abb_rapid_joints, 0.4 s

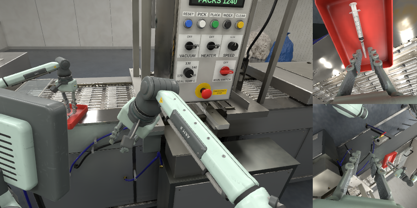R joints -21 131 65 114 -26 72 -131, 364 -56 1095, 5 54 -84, -18 83 52, 28. L joints -39 120 50 79 -68 101 -140, 534 456 957, -1 -1 -100, -47 88 0, 20. Torso joints 237. Camera 58 -368 1446, 75 47 -46, 55 -83 4
T_ROB_R: MoveAbsJ [-21.2,131.0,64.6,113.6,-25.6,71.6,-131.2], vmax, fine, tool0;
T_ROB_R: g_MoveTo 27.6;
T_ROB_L: MoveAbsJ [-39.1,120.2,49.8,78.8,-67.9,100.9,-139.6], vmax, fine, tool0;
T_ROB_L: g_MoveTo 20.0;
Set_torso [237.2];

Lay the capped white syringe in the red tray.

T_ROB_R: MoveAbsJ [-21.2,130.9,64.6,113.7,-25.6,71.5,-131.2], vmax, fine, tool0;
T_ROB_L: MoveAbsJ [-30.1,122.4,47.5,79.4,-63.6,106.9,-137.8], vmax, fine, tool0;
